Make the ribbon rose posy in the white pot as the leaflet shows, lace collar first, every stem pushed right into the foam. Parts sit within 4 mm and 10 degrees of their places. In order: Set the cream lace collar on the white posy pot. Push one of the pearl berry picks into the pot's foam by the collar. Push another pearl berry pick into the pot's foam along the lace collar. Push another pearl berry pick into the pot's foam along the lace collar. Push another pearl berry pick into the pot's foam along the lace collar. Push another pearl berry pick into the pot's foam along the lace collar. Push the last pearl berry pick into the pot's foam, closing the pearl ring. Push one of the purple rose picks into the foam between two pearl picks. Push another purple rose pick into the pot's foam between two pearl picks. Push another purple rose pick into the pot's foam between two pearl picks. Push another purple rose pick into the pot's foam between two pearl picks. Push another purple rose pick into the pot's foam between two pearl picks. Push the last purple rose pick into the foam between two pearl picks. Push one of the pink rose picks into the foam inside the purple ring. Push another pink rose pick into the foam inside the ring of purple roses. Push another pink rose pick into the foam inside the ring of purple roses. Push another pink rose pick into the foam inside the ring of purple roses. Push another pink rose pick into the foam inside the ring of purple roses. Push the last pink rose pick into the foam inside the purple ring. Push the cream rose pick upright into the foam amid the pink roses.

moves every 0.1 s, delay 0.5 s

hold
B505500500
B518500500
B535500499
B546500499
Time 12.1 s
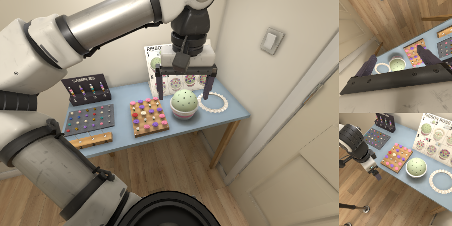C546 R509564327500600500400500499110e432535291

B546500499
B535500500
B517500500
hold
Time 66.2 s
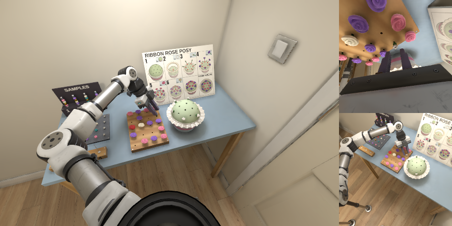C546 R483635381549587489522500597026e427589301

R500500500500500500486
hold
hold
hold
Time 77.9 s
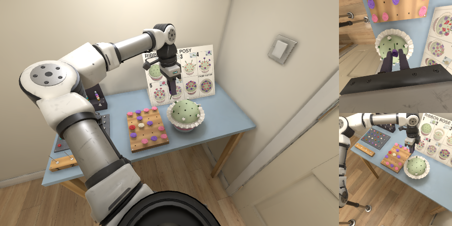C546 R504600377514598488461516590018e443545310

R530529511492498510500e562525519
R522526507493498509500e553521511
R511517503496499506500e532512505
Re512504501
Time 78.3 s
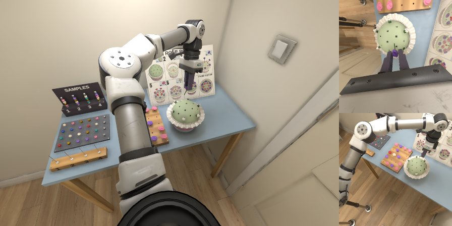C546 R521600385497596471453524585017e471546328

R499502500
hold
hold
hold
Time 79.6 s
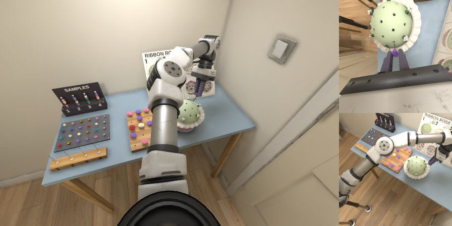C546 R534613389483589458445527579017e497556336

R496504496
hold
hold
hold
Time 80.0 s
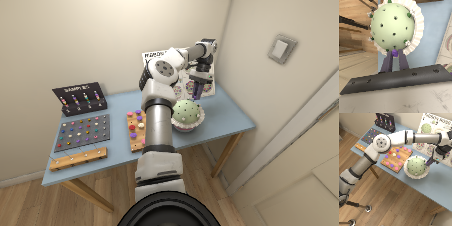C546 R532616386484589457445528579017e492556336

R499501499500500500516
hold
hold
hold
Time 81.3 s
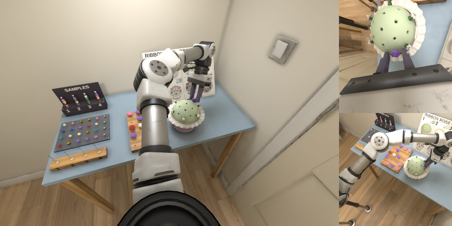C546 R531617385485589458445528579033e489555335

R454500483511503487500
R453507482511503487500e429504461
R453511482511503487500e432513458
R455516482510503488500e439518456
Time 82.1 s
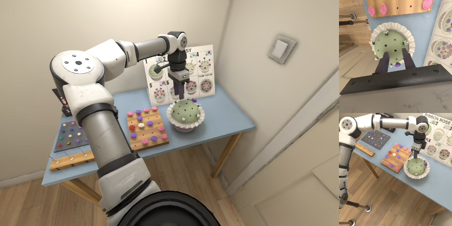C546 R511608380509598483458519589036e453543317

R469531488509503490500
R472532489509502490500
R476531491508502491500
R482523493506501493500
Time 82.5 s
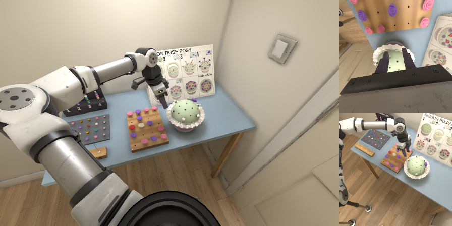C546 R492616372527596499465511593036e430551299

R490512497
R497504499501500499500
hold
hold
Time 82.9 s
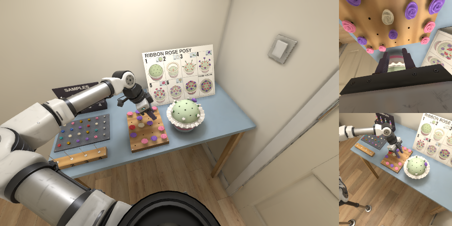C546 R480629368541591511469503595036e417564283

R499500500
hold
R500501500
R500507500
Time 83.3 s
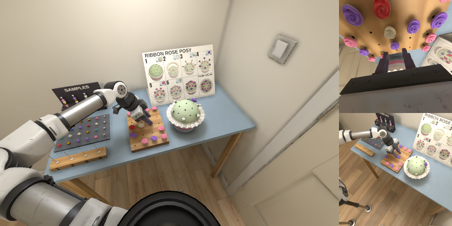C546 R476633366545588514470500595036e414571276

R500514500
R500516500
R500513500
R500508500
R500503500
hold
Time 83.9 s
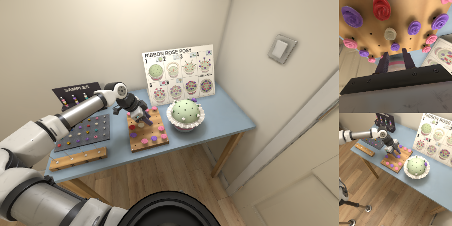C546 R476635366545588514470500595036e414572276

R500499500500501500497
R500500500
hold
R500500500500500500497
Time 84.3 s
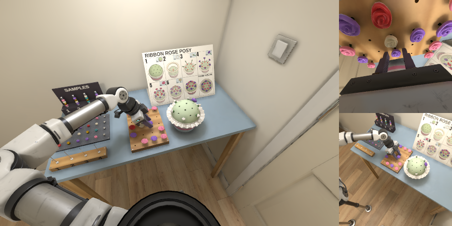C546 R476640366545588514470500595036e414574277

hold
R500500500500500500497
hold
R500500500500500500497
hold
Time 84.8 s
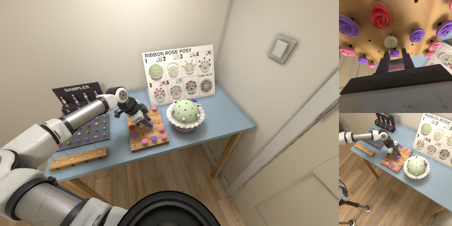C546 R476640366545588513471500596033e414574277

hold
R500500500500500500497
hold
hold
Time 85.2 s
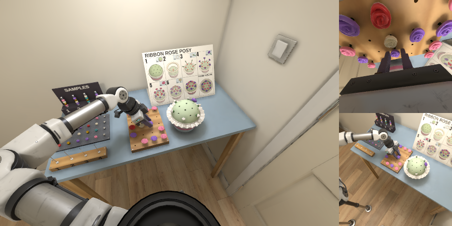C546 R476640366545588514471500596028e414574277

R500500500500500500497
hold
hold
R500500500500500500497
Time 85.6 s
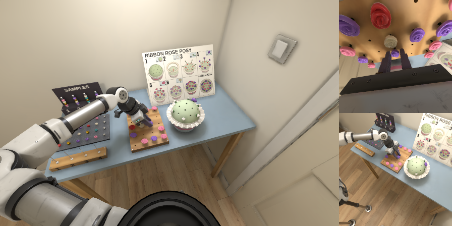C546 R476640366545588514471500596024e414574277

hold
R500495500e500501500
R500486500500500500497
R505475500500502503500
R514465499499506508500
R523457500498510512497
R528454500497512514500
R532454499496513514500
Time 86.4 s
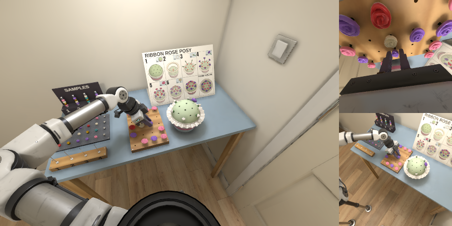C546 R476639366545588513471500596020e414575277

R534457499496514515500
R537461500496514515497e532473537
R539466501497514515500e533486540
R542471501497513515500e535498544
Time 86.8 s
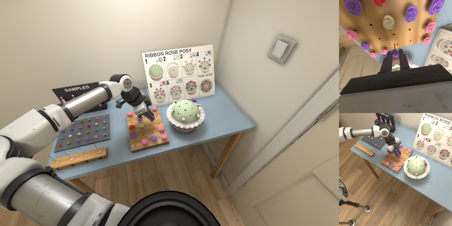C546 R481626366537592509478499598018e417564281

R544477500497513516500e543492544
R548486500497514515500
R552493501497514515500
R553501501497513515500
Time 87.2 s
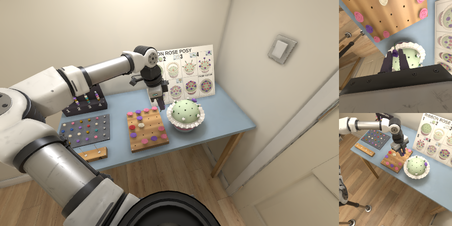C546 R494609366518598499497501600017e428548295

R553507502497513515500
R548513502497513515500
R541518502497513515500
R529524502497513514500
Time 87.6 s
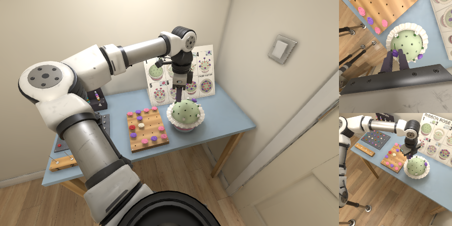C546 R512599366496600494515507599017e445544312

R516528502498511512500
R506525502499508509500e523507507
R501514501499504505500
hold
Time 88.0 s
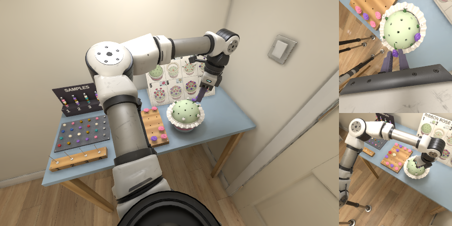C546 R533601367474596492531517594017e471542326

R499501500
hold
R500500500
hold
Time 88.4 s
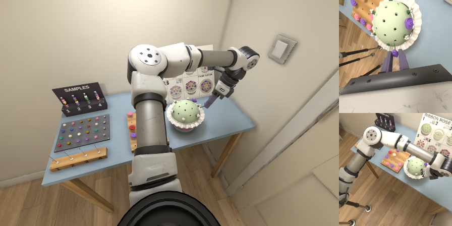C546 R541612368456590494541526587017e487546332

hold
hold
R497502501
R495504501499499500500
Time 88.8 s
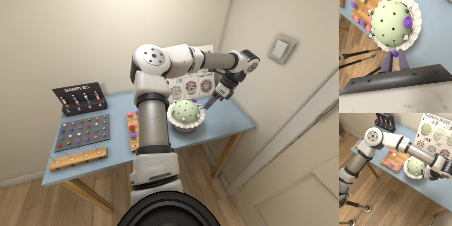C546 R541613368455589493541527587017e488546332

R492506501
R492506502
R491507502
R491508502
R490508502
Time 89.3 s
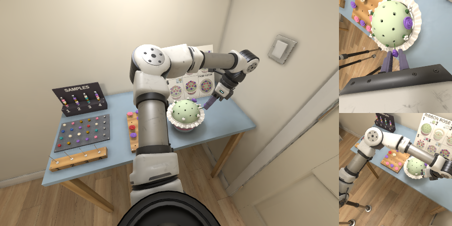C546 R540613368455589493541527587017e488546332

R491507503
R494504502
hold
hold
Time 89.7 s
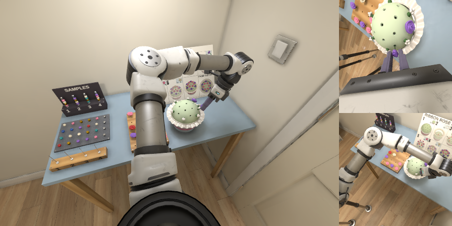C546 R537616369455589492540528587017e485547332

R500501500500500500516
hold
hold
R499500500
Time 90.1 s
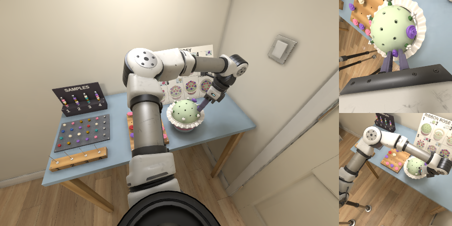C546 R534618369455589492541528587017e483548332

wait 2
R504496499500500499500
R511489497
R509480494499499495503
R500473491498499488500
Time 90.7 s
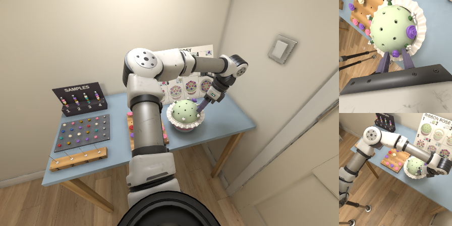C546 R534618369455589492541528587033e483548332

R483474488497498483500
R469482484497498481500
R460493481497498482500
R455501480497499483500
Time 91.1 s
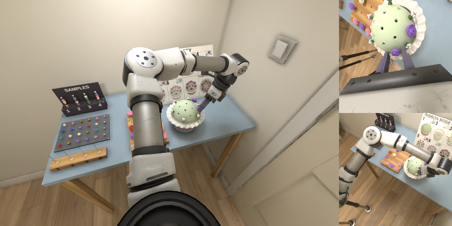C546 R536616369456589492541528587033e484547332

R453507480496499484500e434519464
R453512481496499484500
R456517482496498484500
R459520482497498484500
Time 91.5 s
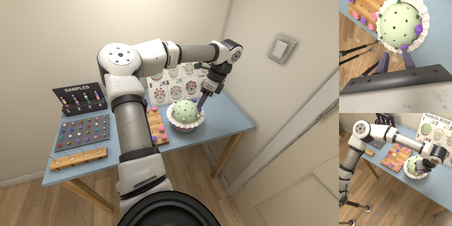C546 R531607364475596489544522587036e468543326

R461524483497498485500
R464527484497499485500
R467530485497499486500
R470531486497499486500
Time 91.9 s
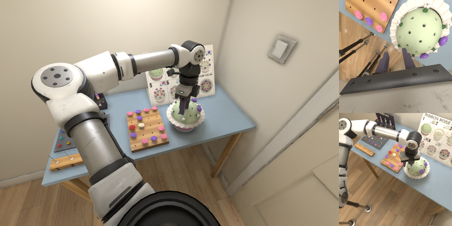C546 R513609356498599485547515587036e442549311

R473531487498499487500
R476530489498499488500
R482523492498499491500
R491513496e496516489
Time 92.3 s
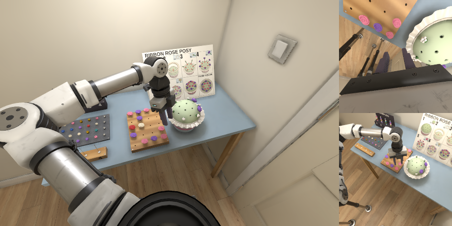C546 R498616350517597482547508588036e424562294

R497504499500500499500e499509496
Re500502500
hold
hold
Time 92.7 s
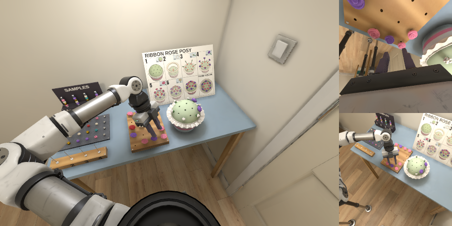C546 R486629344536591479547502588036e415577280

hold
R500507500
R500515500
R500517500
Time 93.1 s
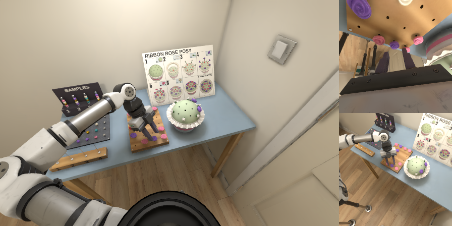C546 R483634343542588478547500589036e414581277

R500513500
R500507500
hold
hold
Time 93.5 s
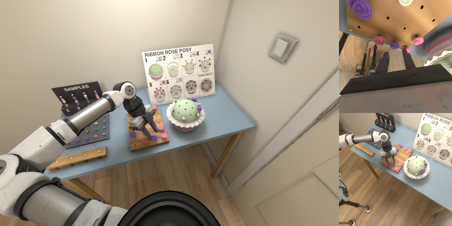C546 R483633343541588478547500588036e414580277

R500500500500500500497
hold
hold
hold
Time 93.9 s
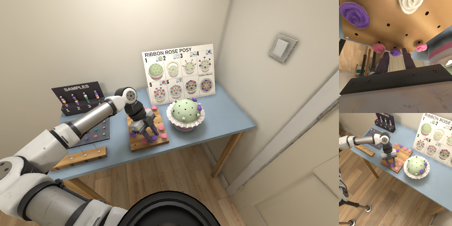C546 R483639343542588478547500588036e414583277

R500500500500500500497
hold
R500500500500500500497
hold
R500500500500500500497
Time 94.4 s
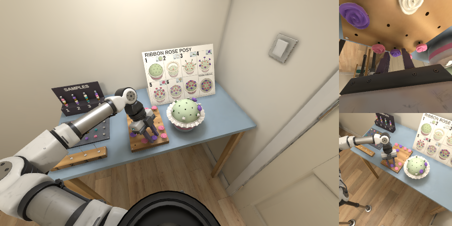C546 R483639343542588478547500588033e414583277

hold
hold
R500500500500500500497
hold
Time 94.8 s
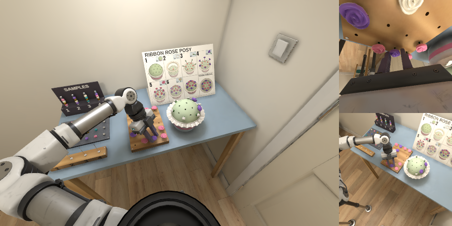C546 R483639343542588478547500588028e414583277

hold
R500500500500500500497
hold
R500495500
R500487500500500500497
R503479500502502501500
R508474501506506504500
R514472503509509507497
R518470504511511509500
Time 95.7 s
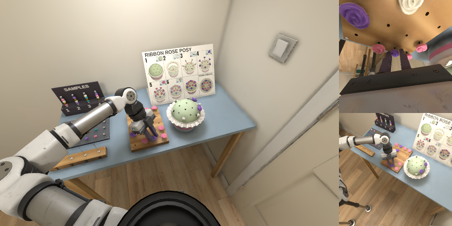C546 R483639343542588478547500588022e414583277

R520470504511512510500
R521471503512512510497
R523473503512512510500e511475517
R525475503512512509500
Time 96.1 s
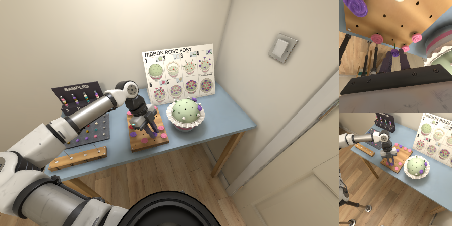C546 R485630343537591481551497586020e414578278

R527478504512512509500
R528481504512512509497
R531484503512512510500
R534488503512512510500
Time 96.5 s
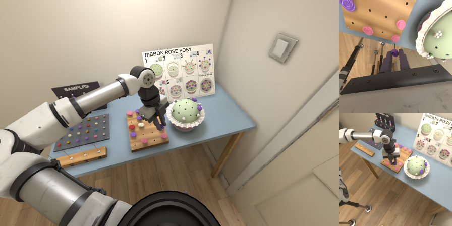C546 R493618344521597491565492575019e418566284

R535492504512512510500
R535495504512513509500e528485528
R532499505512513509500e527497530
R528503507512512510500e526503530
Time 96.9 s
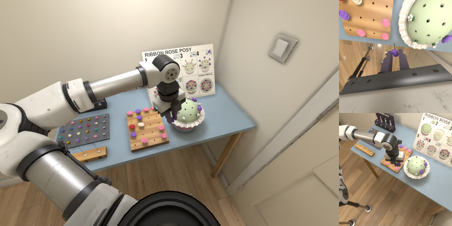C546 R504610346508600506578490562018e423556292

R521508508511511509500
R513512508509510508500
R506512507507507506500
R502508504
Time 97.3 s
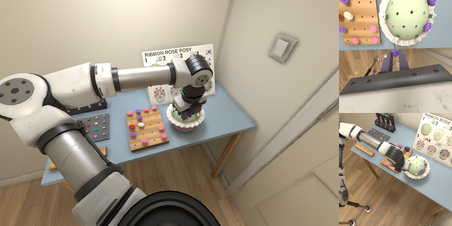C546 R516607347497598520588493548017e434547302

hold
hold
hold
R500500500500501500500
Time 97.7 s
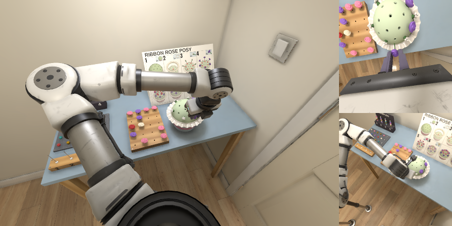C546 R526610351489592536595499531017e443547312

hold
hold
R500502503499499500500
R499505505499498501500
R498507507
